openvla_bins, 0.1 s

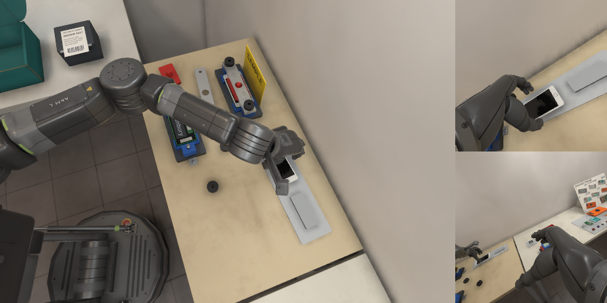R -135 364 241, 34 -45 83, 92 35 -19, 96, tips 15 -12 123, 21 106 124, 4 106 125, -13 107 122, -28 104 102. L 140 22 665, -2 36 93, -90 39 -17, 67, tips 15 -6 124, 23 -88 125, 6 -87 125, -10 -40 66, -21 -39 59. Camera 1525, 3 -37 -93

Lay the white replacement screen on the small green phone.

128 128 128 128 128 128 255 128 128 128 128 128 128 128 128 128 128 128 128 128 128 128 128 128 128 128 128 128 176 128 128 128 128 128 128 128 128 128 128 128 128 128 128 128
